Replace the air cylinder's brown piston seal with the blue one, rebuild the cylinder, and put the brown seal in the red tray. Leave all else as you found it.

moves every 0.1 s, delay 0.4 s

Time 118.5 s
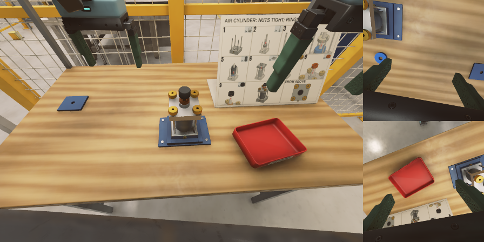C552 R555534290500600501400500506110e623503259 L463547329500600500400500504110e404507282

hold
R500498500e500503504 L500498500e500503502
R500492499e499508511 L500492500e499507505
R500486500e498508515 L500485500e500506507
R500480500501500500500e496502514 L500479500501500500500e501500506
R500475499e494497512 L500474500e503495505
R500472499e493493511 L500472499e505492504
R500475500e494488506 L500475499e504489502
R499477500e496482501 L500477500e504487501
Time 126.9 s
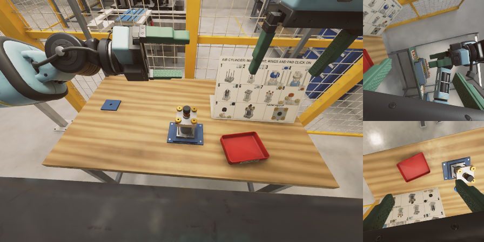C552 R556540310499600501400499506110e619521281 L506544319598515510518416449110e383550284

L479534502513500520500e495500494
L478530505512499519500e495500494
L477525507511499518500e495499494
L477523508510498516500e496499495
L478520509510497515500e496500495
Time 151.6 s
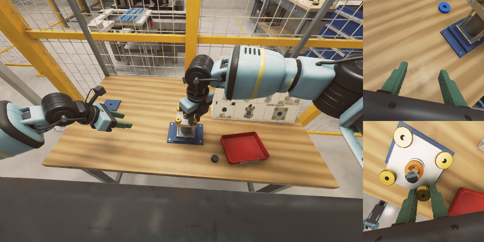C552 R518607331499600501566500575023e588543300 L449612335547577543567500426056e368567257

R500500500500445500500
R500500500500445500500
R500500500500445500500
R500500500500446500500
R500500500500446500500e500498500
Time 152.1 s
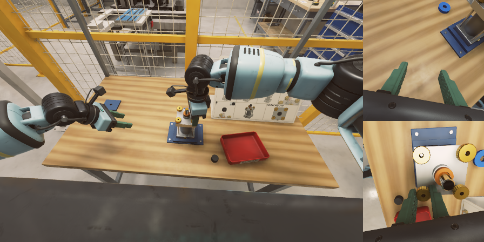C552 R518607331500600500469500595023e588543300 L449612335547577543567500426056e368567257

R500500500500445500500
R500500500500445500500
R500500500500445500500
R500500500500445500500
R500500500500446500500
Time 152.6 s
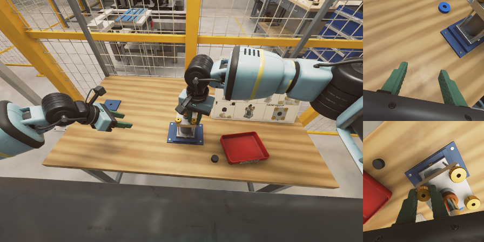C552 R518607331500600501402500521023e588543300 L449612335547577543567500426056e368567257

R500500500500450500500
R500500500500468500500
hold
hold
hold
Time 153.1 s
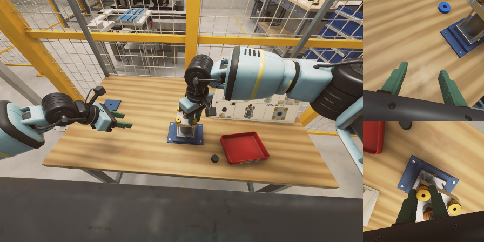C552 R518607331500600501432501426023e588544300 L449612335547577543567500426056e368567257

R500500500500523500510e499496500
R500500500500546500506
R500500500500554500500
R500500500500555500500
R500500500500555500500
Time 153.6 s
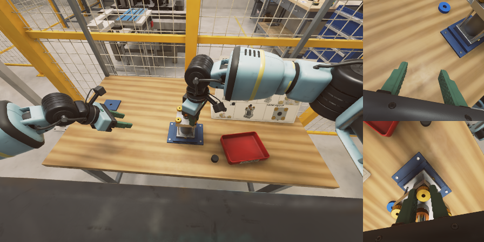C552 R518607331500600501443501418023e588544300 L449612335547577543567500426056e368567257

R500500500500555500500
R500500500500555500500e500497500
R500500500500554500500
R500500500500554500500
R500500500500555500500
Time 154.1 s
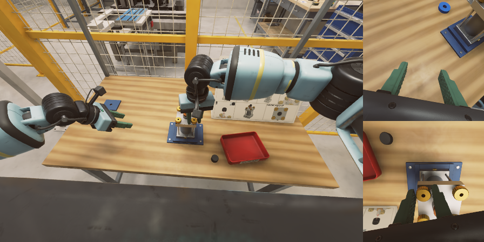C552 R518607331500600501400500506029e588544300 L449612335547577543567500426056e368567257

R500500500500555500500
R500500500500555500500
R500500500501555500500e501496500
R500500500501554500500
R500500500500554500500
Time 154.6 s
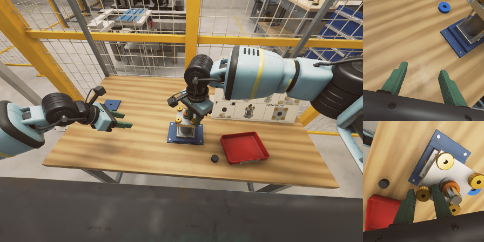C552 R518607331500600500456500590029e588543300 L449612335547577543567500426056e368567257

R500500500500555501500
R500500500500555500500
R500500500500554500500
R500500500500554500500e499495500
R500500500500555500500
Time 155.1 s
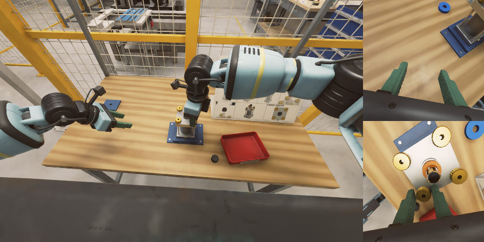C552 R518607331500600501555500583029e588542300 L449611334547577543567500426056e368566256

R500499500501555500500
R500500500500555500500
R500500500500555500500
R500500500500554500500
R500500500500554500500
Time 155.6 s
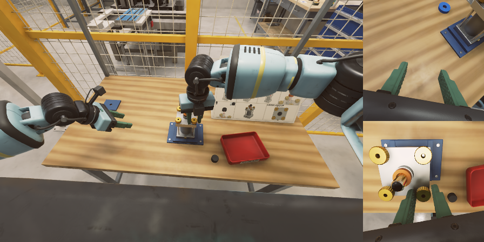C552 R518607331500600501600501494029e588541300 L449612334547577543567500426056e368567257

R500500500500551500487
R500500500500531500500
R500500500500505500500
R500500500500477500500e500497500
R500500500500456500500
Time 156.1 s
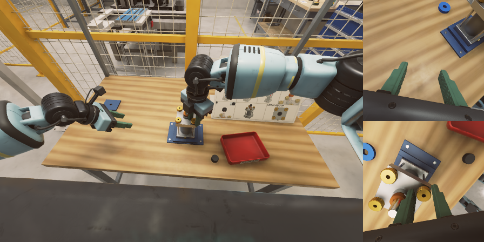C552 R518607331500600501545501411029e588540300 L449612334547577543567500426056e368567256

R500500500500447500490
R500500500500445500500
R500500500500446500500
R500500500500446500500
R500500500500445500500
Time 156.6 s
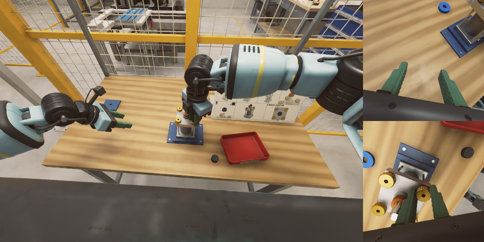C552 R518607331500600501568501427024e588540300 L449611334547577543567500426056e368566256

R500500500500445500500e499499500
R500500500500446499500
R500500500500446499500
R500500500500446500500
R500500500500445500500
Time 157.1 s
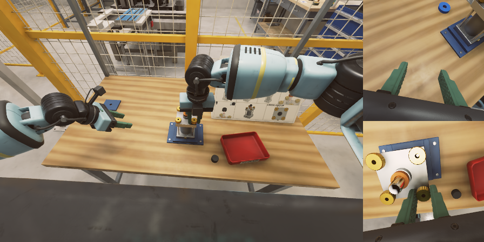C552 R518607331499600501598501522024e588541300 L449611334547577543567500426056e368566256

R500500500500445500500
R500500500500446500500
R500500500500446500500e499498500
R500500500500446500500
R500500500500446499500
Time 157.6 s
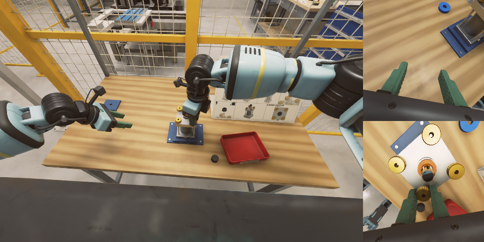C552 R518607331499600501530500595024e588543300 L449612334547577543567500426056e368567257

R500500500500445500500
R500500500500445500500
R500500500500446500500
R500500500500446500500
R500500500500446500500
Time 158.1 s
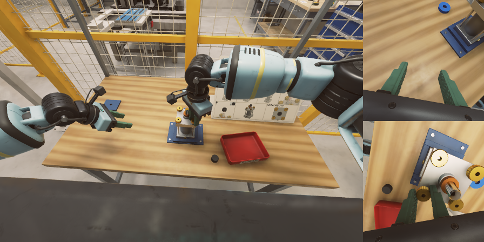C552 R518607331500600500433500575024e588543300 L449612335547577543567500426056e368567257

R500500500500446500500e499497500
R500500500500446500500
R500498500500445500500
R500497500500449500500
R500497500500469500500
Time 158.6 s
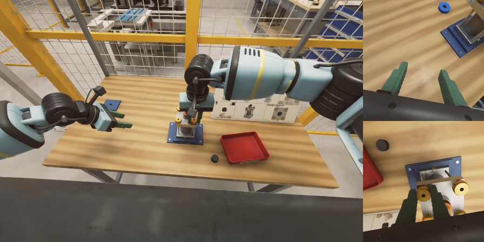C552 R518607331500600500402500480024e588543300 L449612335547577543567500426056e368567257

hold
hold
R500500500500500500500
hold
R500496500500502500500
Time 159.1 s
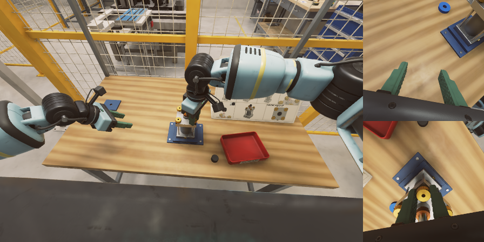C552 R518606331500600501445500416024e588543300 L449612335547577543567500426056e368567257

R500478500500513500500
R502461501500526500500
R511467505500535500500
R522485509500540500500
R531508513500545500500e520500494
R534525514500549500500e521508494
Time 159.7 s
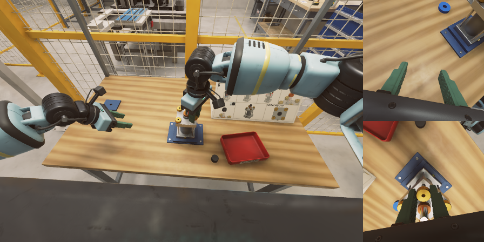C552 R518597331500600501430500429024e589539300 L449612335547577543567500426056e368567257

R533534514500551500500e520514494
R532535513500553500500
R532535513501553500500
R531537512501553500500
R528539511500552500500
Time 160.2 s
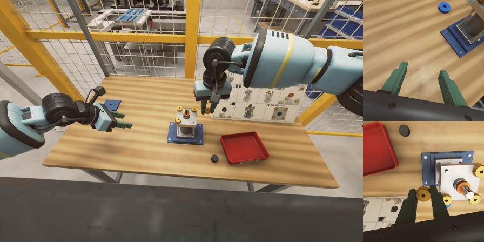C552 R534602338500600500400500509024e599540297 L449612334547577543567500426056e368567257

R525540511500550500500
R520542508501547500500
R513542505501543500500e500519498
R506536502501537500500
R501526501500531500500
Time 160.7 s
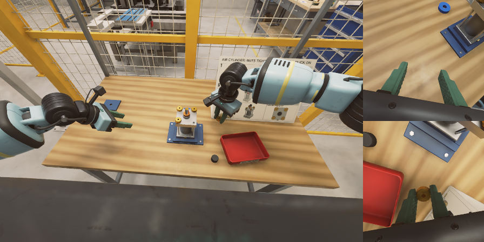C552 R550623345500600500454500589024e605551294 L449612335547577543567500426056e368567257

R500513500500518500500
R500504500
R500501500
R500501500500500500500
hold
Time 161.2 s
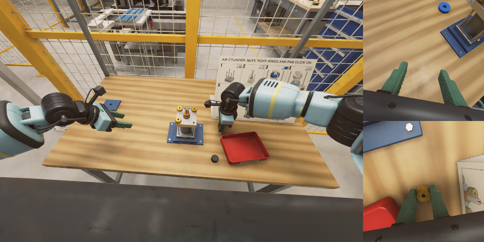C552 R554640346500600501515499599024e604559293 L449612334547577543567500426056e368567256

R500501500500500500510
hold
hold
hold
hold
hold
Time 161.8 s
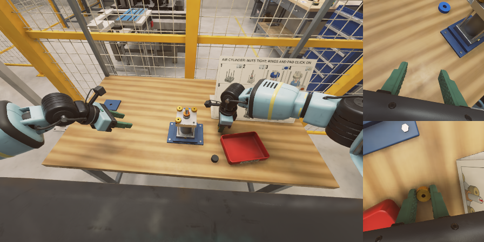C552 R554640346500600501515499599034e604559293 L449612334547577543567500426056e368567257

R500486500500513500500
R499472500500527500500
R496462500500535500500
R491459500500540500500
R484456501500545500500
R477457501500547500500e488477507
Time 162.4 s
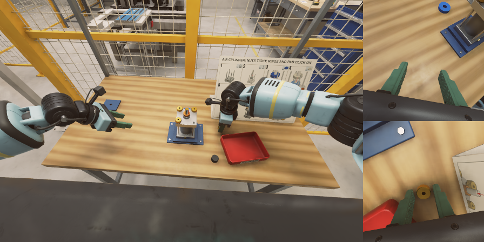C552 R553634346500600501535499594034e606556293 L449611334547577543567500426056e368566256

R472460501500549500500
R470464501500550500500
R468468502500551500500
R465469502500552501500
R461472502500553501500
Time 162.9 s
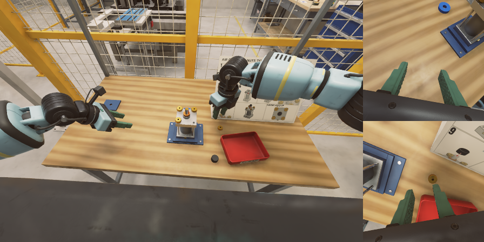C552 R543611346500600501594499535034e602545296 L449612335547577543567500426056e368567257

R458473502500553500500
R456477501499551500500e459484507
R455481502500549500500
R460496502500547500500
R466512501500543500500
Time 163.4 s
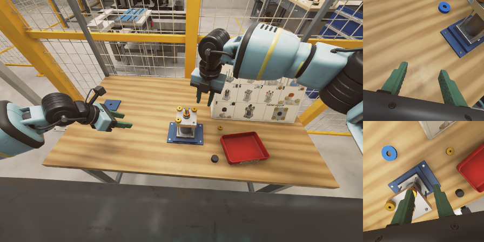C552 R523594347500600501580501441034e585537301 L449612335547577543567500426056e368567257

R480526501501538500500
R493534501501533500500
R500534500500521501500
R500529499
R500518500
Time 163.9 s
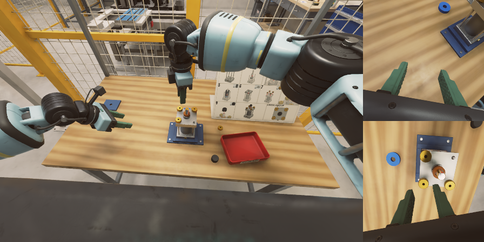C552 R504595347500600501508501400034e566536302 L449612334547577543567500426056e368567256

R500507500500500500500
hold
hold
hold
R499500499500500500466
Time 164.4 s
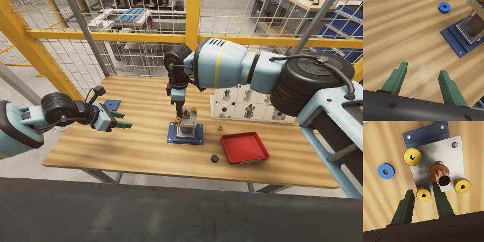C552 R504608347500600501489501401034e566543302 L449611334547577543567500426056e368566256

hold
hold
hold
R500499500500496500500
R500499500500477500500
R500499500500456500500
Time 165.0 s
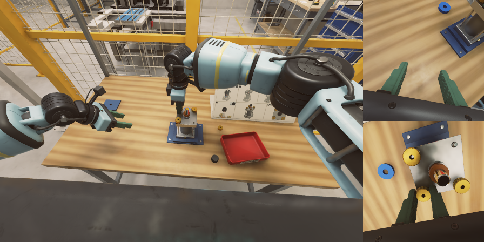C552 R503608347500600501489501401023e566543302 L449612334547577543567500426056e368566256

R500499500500447500500
R500499500501445500500
R500499500501445500500
R500499500500446500500
R500499500501446500500
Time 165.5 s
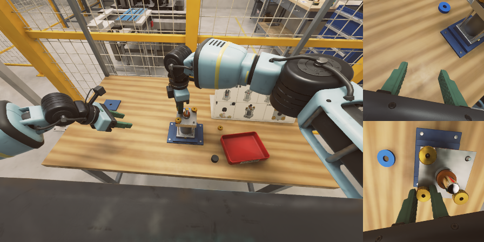C552 R503608347500600501544501410023e566544302 L449611334547577543567500426056e368566256

R500499500501445500500
R499499500500445500500
R499499500500445500500
R499499500501445500500
R499499500501445500500
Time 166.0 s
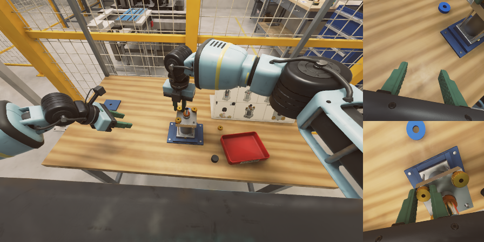C552 R503608347500600501600501493023e567545302 L449611334547577543567500426056e368566256

R499499500500445499500
R499499500500446499500
R500499500501446500500
R500499500501445500500
R500499500500445499500
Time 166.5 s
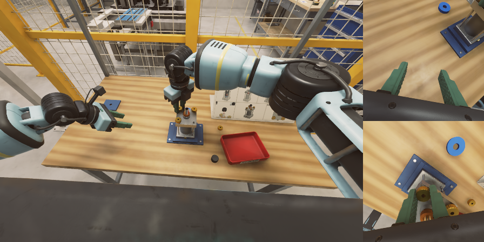C552 R503607347499600501556500583023e566546302 L449611334547577543567500426056e368566256

R500499500501445499500
R500499500501445500500
R500499500500445500500
R500499500500446500500
R500499500500446500500
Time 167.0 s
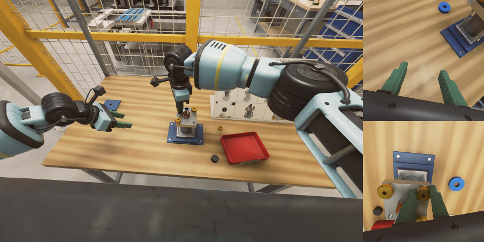C552 R503607347499600501456499590023e567546302 L449611334547577543567500426056e368566256

R500499500500445500500
R500499500501445500500e500496500
R500499500501445500500
R500499500500449500500
R500499500500469499500
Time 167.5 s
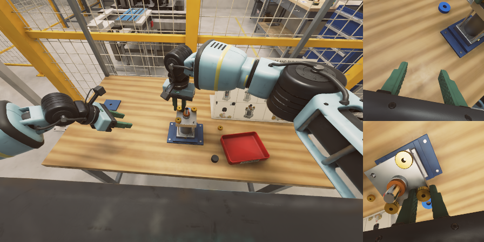C552 R503607347499600500400499507023e566547302 L449612334547577543567500426056e368566256

R500499500500489500500
hold
hold
hold
hold
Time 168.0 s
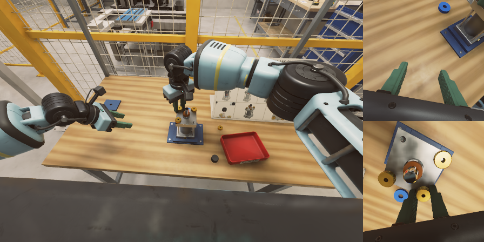C552 R503608347499600500419500441023e566546302 L449612335547577543567500426056e368567257

hold
R500498500
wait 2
R500498500500523500510
R500498500500547500506
R500499499500554500500
R500501499500555500500
R501501500500555500500
R501500500500554500500
R500500500500555501500
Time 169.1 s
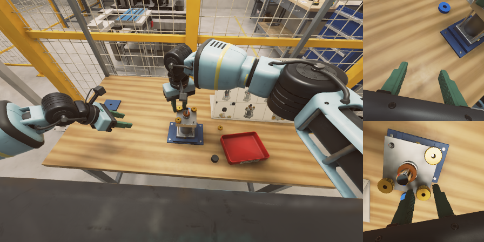C552 R503607348499600501402500482029e566546303 L449612335547577543567500426056e368567257

R499500500500555501500
R500500500500554500500
R500500500500554500500
R500500500500555501500
R500500500500555501500
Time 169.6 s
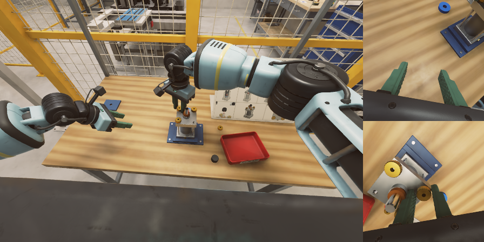C552 R503607347499600501436499577029e567546303 L449612335547577543567500426056e368567257

R500500500500555500500
R500500500500555500500e499495500
R500500500500554500500
R500500500500554501500
R500500500500555501500
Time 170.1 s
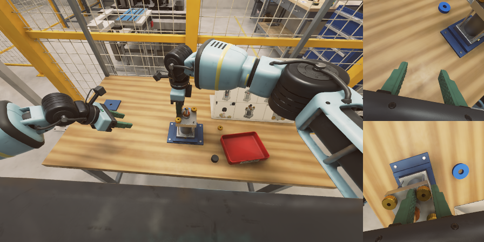C552 R503607347499600501534499594029e566546303 L449612335547577543567500426056e368567257

R500500500500555500500
R500500500500555500500
R500500500500555500500
R500499500500554500500
R500499500500554500500
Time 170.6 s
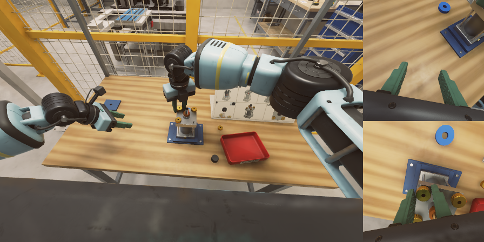C552 R503607347499600502598500517029e566544303 L449612335547577543567500426056e368567257

R500500500500555501500
R500500500500555501500
R501500500499555500500
R500500500499550500487
R500500500500530500500
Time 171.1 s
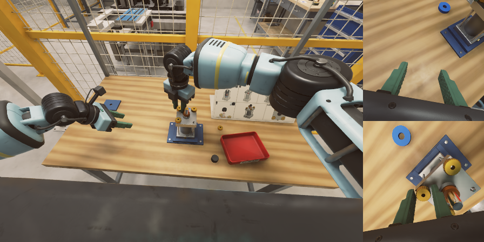C552 R503607347500600501565501424029e566544303 L449612335547577543567500426056e368567257

R500500500500505500500
R500500500500477500500
R500500500500456500500
R500500500500447500490
R500500500500445500500
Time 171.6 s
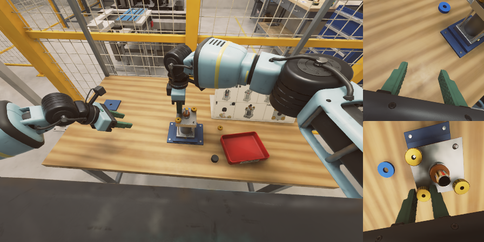C552 R503607347500600501492501400024e566543303 L449612335547577543567500426056e368567257

R500500500501445500500
R500500499501445500500
R500500499500445500500
R500500499500445500500e500498500
R500500499500446500500
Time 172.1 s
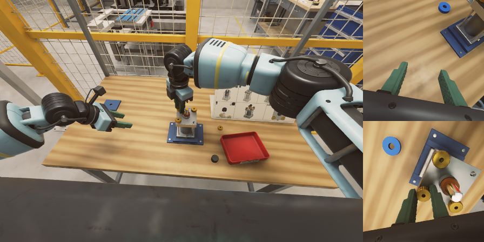C552 R503607347500600501571501429024e566544302 L449612335547577543567500426056e368567256

R500500499500446500500
R500500499500445500500
R500500499500445499500
R501500499501445499500
R501500499501445500500
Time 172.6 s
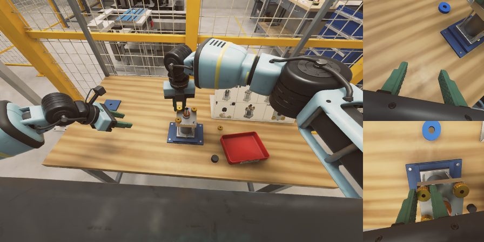C552 R503607348499600501597500525024e566544302 L449612335547577543567500426056e368567257

R501500500500445499500
R501500500500445499500
R501500500500446499500
R501500500500446499500
R501500500500445500500
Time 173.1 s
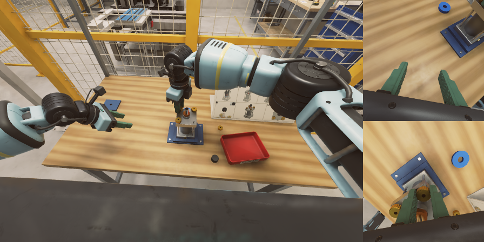C552 R503607347499600501526499597024e567545302 L449612335547577543567500426056e368567256

R501500500500445500500
R501500500501445500500
R501500500501445500500
R500500501500446500500
R500500501500446500500
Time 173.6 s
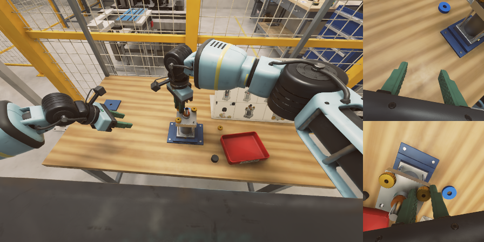C552 R503607347499600501429499571024e567546303 L449612335547577543567500426056e368567257

R500500501501445500500
R500500501501449500500
R500500500501468500500
hold
hold
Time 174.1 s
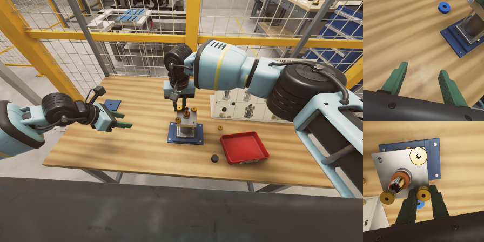C552 R503607347499600500403499474024e566547303 L449612335547577543567500426056e368567257

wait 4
R499501500
hold
hold
R499501500500523500510
R499501500500546500506
